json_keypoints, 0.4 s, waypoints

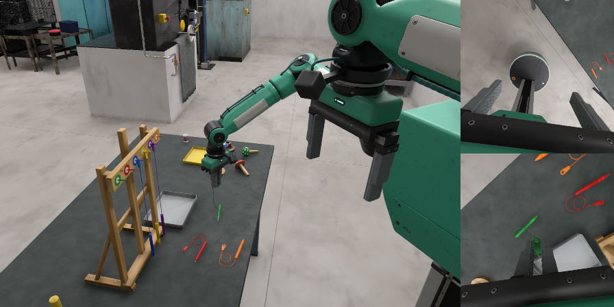R 322 -705 182, 1 0 -100, 91 42 1, 12. L 424 -36 653, 0 0 -100, 0 -100 0, 110. Camera 752 264 914, -39 -78 -50, -89 45 1
{"right": {"points": [320.7, -705.4, 301.8, 307.3, -711.6, 181.6, 336.6, -698.1, 182.0]}, "left": {"points": [424.0, -35.8, 773.0, 423.9, -100.6, 652.9, 423.6, 29.4, 653.2]}}

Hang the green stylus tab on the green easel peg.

{"right": {"points": [299.4, -717.1, 365.3, 304.5, -732.6, 246.0, 316.1, -716.2, 246.1]}, "left": {"points": [424.0, -35.7, 773.0, 424.0, -100.6, 653.0, 423.7, 29.4, 653.0]}}
